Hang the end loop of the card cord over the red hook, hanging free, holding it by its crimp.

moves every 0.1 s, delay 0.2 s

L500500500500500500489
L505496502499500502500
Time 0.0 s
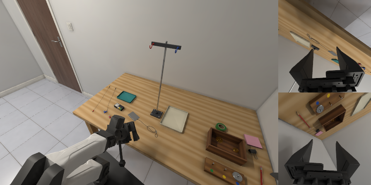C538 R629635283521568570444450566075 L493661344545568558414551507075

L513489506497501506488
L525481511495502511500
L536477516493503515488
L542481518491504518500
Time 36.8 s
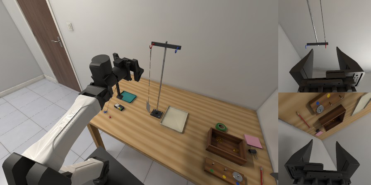C538 R629635283521568570444450566075 L499563380561485578421500561075

hold
hold
hold
hold
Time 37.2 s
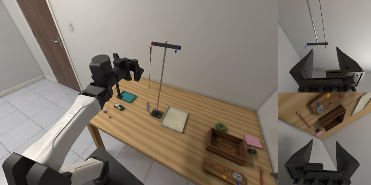C538 R629635283521568570444450566075 L499563380561485578421500561075

hold
hold
hold
hold
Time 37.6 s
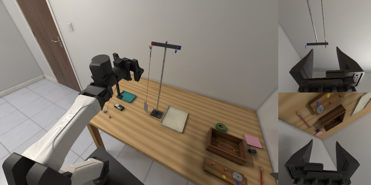C538 R629635283521568570444450566075 L499563380561485578421500561075

hold
hold
hold
hold
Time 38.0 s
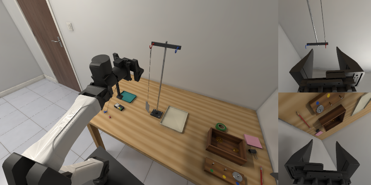C538 R629635283521568570444450566075 L499563380561485578421500561075

hold
hold
hold
hold
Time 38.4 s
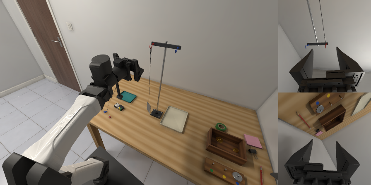C538 R629635283521568570444450566075 L499563380561485578421500561075

hold
hold
hold
hold
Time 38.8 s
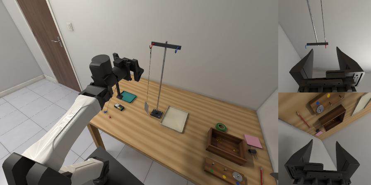C538 R629635283521568570444450566075 L499563380561485578421500561075

hold
hold
hold
hold
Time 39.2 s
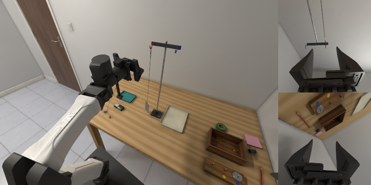C538 R629635283521568570444450566075 L499563380561485578421500561075

hold
hold
hold
hold
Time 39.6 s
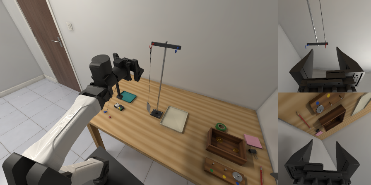C538 R629635283521568570444450566075 L499563380561485578421500561075

hold
hold
hold
hold
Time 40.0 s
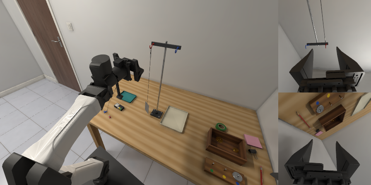C538 R629635283521568570444450566075 L498563380561485578421500561075

hold
hold
hold
hold
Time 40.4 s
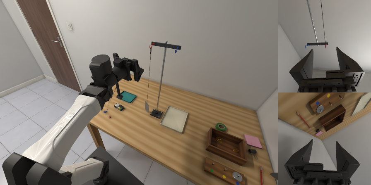C538 R629635283521568570444450566075 L498563380561485578421500561075

hold
hold
hold
hold
